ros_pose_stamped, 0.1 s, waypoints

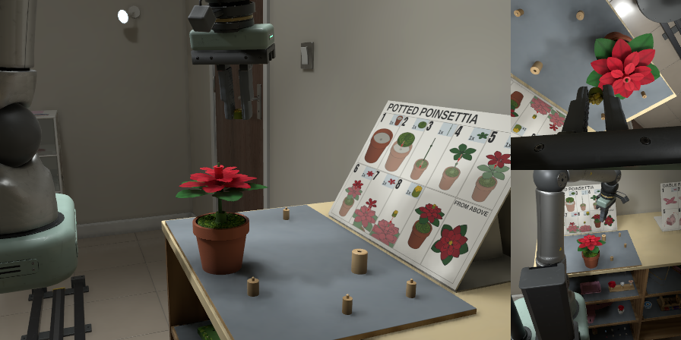R 385 -241 1106, 13 16 -98, -80 60 0, 15. Base. Camera 154 -940 1178, 34 92 -22, 94 -35 -1
pose: {position: {x: 0.3846, y: -0.2411, z: 1.1057}, orientation: {x: -0.446, y: 0.889, z: 0.044, w: 0.093}}
gripper: {position: 0.0153}
base: {forward: 0.0000, left: 0.0000, turn_left: 0.000}

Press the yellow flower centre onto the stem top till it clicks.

pose: {position: {x: 0.3838, y: -0.2057, z: 1.1187}, orientation: {x: -0.447, y: 0.889, z: 0.046, w: 0.093}}
gripper: {position: 0.0000}
base: {forward: 0.0000, left: -0.0005, turn_left: 0.000}
